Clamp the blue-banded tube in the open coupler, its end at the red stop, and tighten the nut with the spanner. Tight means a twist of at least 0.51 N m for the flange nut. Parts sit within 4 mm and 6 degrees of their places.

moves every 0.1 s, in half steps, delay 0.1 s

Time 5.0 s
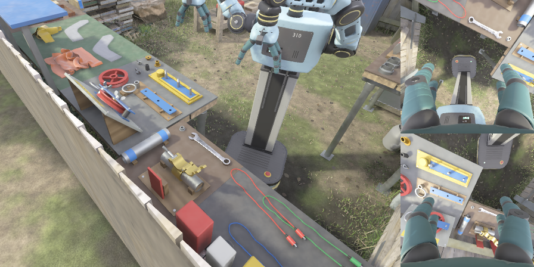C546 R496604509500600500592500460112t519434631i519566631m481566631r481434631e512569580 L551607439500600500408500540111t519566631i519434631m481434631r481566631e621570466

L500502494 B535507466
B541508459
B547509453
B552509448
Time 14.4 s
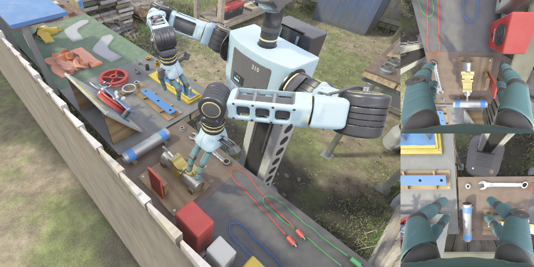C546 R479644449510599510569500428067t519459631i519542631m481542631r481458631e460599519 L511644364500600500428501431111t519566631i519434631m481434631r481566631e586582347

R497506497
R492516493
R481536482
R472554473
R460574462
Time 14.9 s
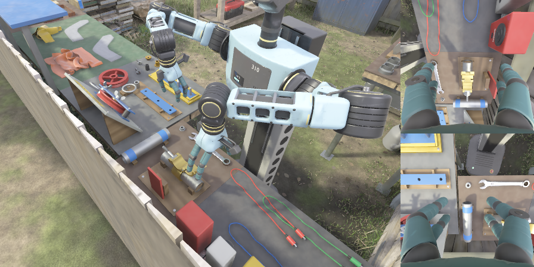C546 R478646448510599510569500428067t519459631i519542631m481542631r481458631e460600518 L511644364500600500428500431111t519566631i519434631m481434631r481566631e586582347

R454588458
R449596454498500499500e489534460
R447598453e490534456
R450590456e492532457
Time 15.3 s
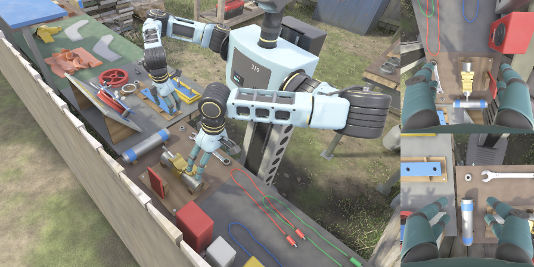C546 R470659441511599510569500428067t519459631i519542631m481542631r481458631e458606512 L511644364500600500428500431111t519566631i519434631m481434631r481566631e586582347

R457580461e494532457
R468560471e496526469
R480542480e498518476
R489522490
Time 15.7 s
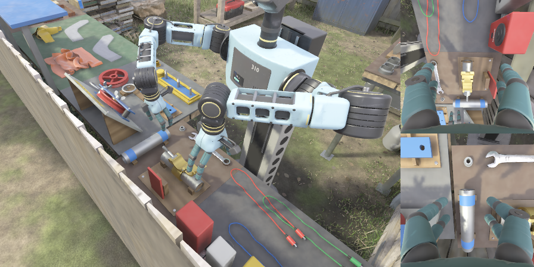C546 R463673435511599510569500428067t519459631i519542631m481542631r481458631e457611505 L511644364500600500428500431111t519566631i519434631m481434631r481566631e586582347

hold
hold
hold
hold
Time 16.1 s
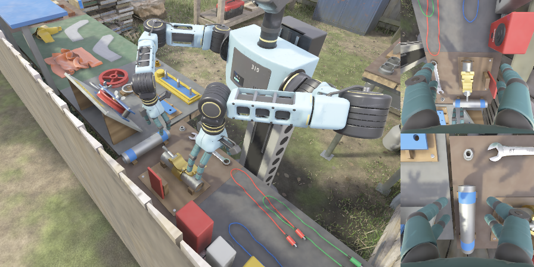C546 R461676433511599509569500428067t519459631i519542631m481542631r481458631e457612504 L511644364500600500428500431111t519566631i519434631m481434631r481566631e586582347

hold
R500510500503498499500
R496524499506498496500
R493548495509500493500
R490566492510500489500
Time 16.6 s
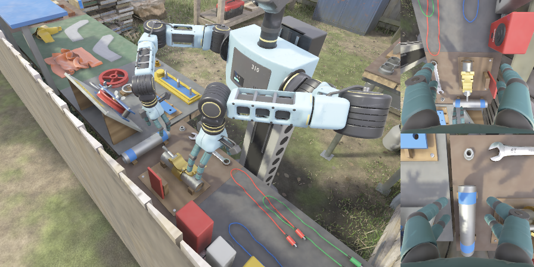C546 R461678433512599511570500428067t519459631i519542631m481542631r481458631e457612503 L511644364500600500428500431111t519566631i519434631m481434631r481566631e586582347

R492574493510500489500
R492572493510500491500t500504500i500495500m500495500r500505500
R495562496507500492500t500508499i500488499m500488499r500512499
R497548497506500496500t500504500i500496500m500496500r500504500
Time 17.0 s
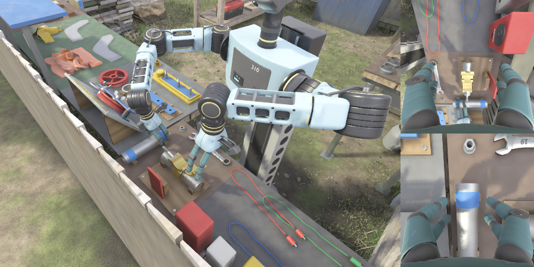C546 R459689431518597517570500428064t519460631i519540631m481540631r481460631e457618497 L511644364500600500428500431111t519566631i519434631m481434631r481566631e586582347

R500530500t500511499i500485498m500485498r500515498
R500514500t500499501i500503500m500503500r500497500
hold
Rt500505501i500501501m500501501r500504501
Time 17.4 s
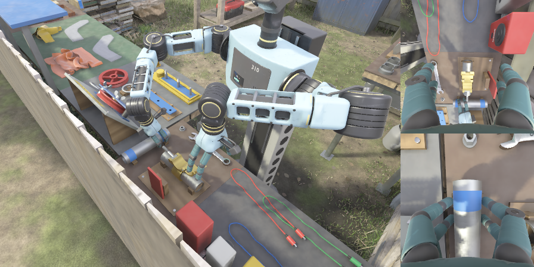C546 R459695431520596520570500428049t519467631i519533631m481532631r481468631e457622494 L511644364500600500428500431111t519566631i519434631m481434631r481566631e586582347

Rt500505500i500500501m500500501r500505500
Ri500499500m500499500r500505500
Ri500501500m500501500r500505500
Rr500505500
hold
Rt500507499i500490499m500490499r500508498
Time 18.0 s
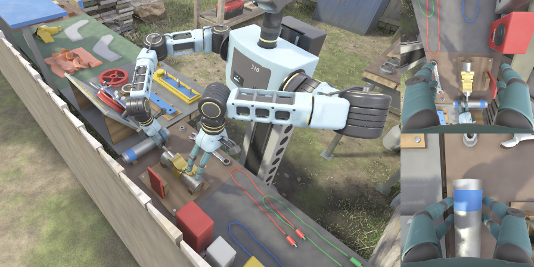C546 R459695431519596519570500428049t519470631i519535631m481534631r481472631e457622494 L511644364500600500428501431111t519566631i519434631m481434631r481566631e586582347

Rt500518495i500472493m500472493r500525492
Rt500528489i500458483m500459483r500539481
Rt500529488i500457480m500459481r500542477
hold
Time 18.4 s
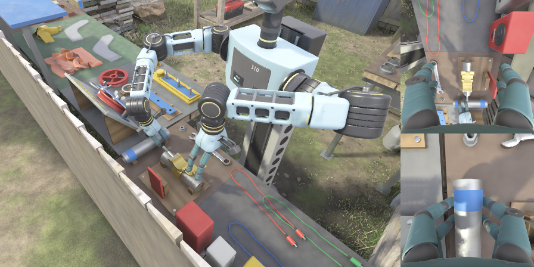C546 R459695431520596519569500428042t519473630i519531631m481528631r481475631e457622494 L511644364500600500428501431111t519566631i519434631m481434631r481566631e586582347

R502486501e500488500
R504476499497500501500r500540478
R502466501497500503500
R502464501496500505500
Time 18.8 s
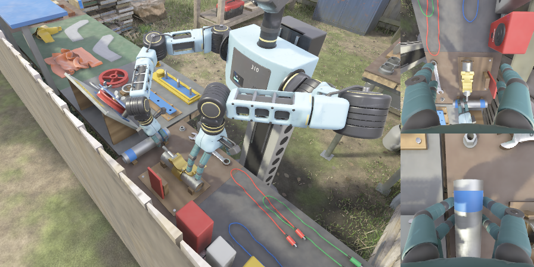C546 R459694431520596519569500428041t519474630i519531631m481528631r481475631e457621494 L511644364500600501428501431111t519566631i519434631m481434631r481566631e586582347

R502472501
R502480501
R502482501
hold
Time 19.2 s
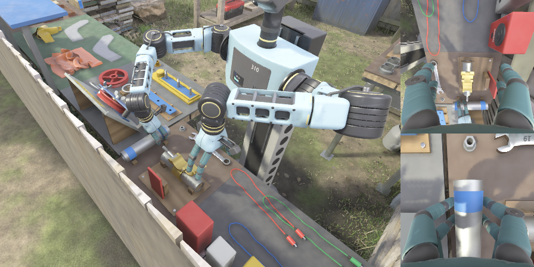C546 R459690431519596519570501428041t519474630i519531631m481529631r481475631e457619495 L511644364500600500428501431111t519566631i519434631m481434631r481566631e586582347

R502488501495500502500
hold
hold
hold
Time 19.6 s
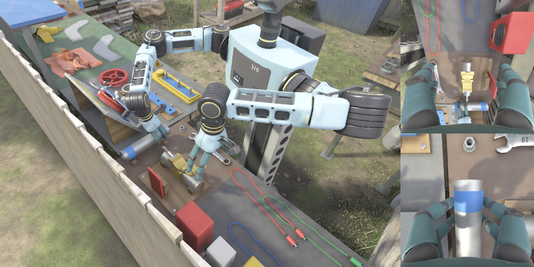C546 R459689431519597518569500428041t519474630i519531631m481529631r481475631e457619496 L511644364500600501428501431111t519566631i519434631m481434631r481566631e586582347

R506484502
R510472502496500505500
R523446502
R534424500
R553406489497498503500e501462496
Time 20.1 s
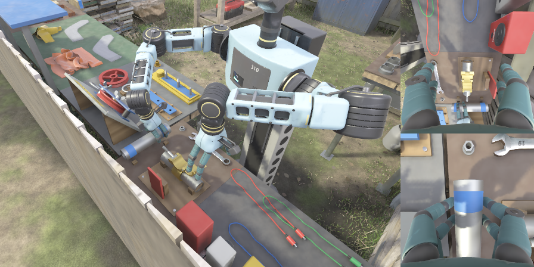C546 R460686431518597518569500428041t519474630i519531631m481529631r481475631e457617497 L511644364500600501428501431111t519566631i519434631m481434631r481566631e586582347

R568402476497498503500e505456481
R583420453e509464450
R592442433e515476429
R596466417e522488410
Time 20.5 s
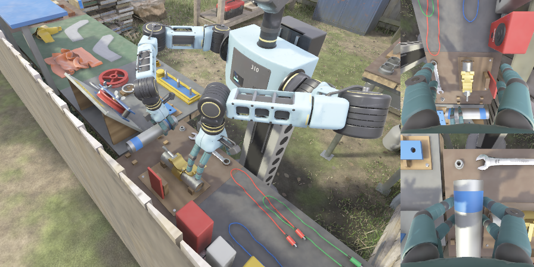C546 R470673428517597517570500429041t519474630i519531631m481529631r481475631e457611495 L511644364500600500428501431111t519566631i519434631m481434631r481566631e586582347

R598482410e530494400
R596490409e537496396
R596496411e543502399
R586502420t500527490i500457480m500459480e545504410
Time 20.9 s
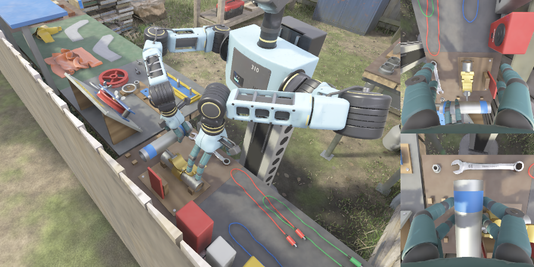C546 R485669414517597518570501429041t519474630i519531631m481529631r481475631e462610479 L511644364500600500428501431111t519566631i519434631m481434631r481566631e586582347

R573510433e542508426
R548516456e529514449
R525520477e516510472
R509516493e507508488
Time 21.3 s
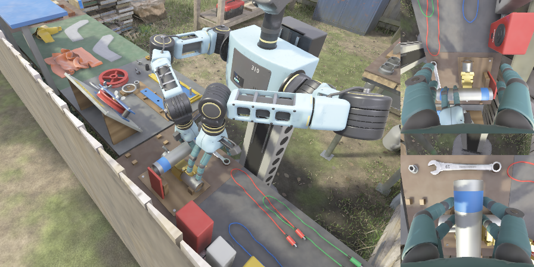C546 R498671402517597518570501429041t519474630i519531631m481529631r481476631e468611466 L511644363500600501428501431111t519566631i519434631m481434631r481566631e586582347

Re501506496
hold
R501494503
hold
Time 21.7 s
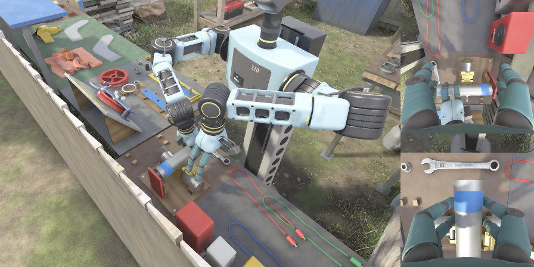C546 R499674401518597518570500429041t519474630i519531631m481529631r481475631e469613465 L511644364500600501428501431111t519566631i519434631m481434631r481566631e586582347

hold
R496500499494500504500
R492506493
R492512493
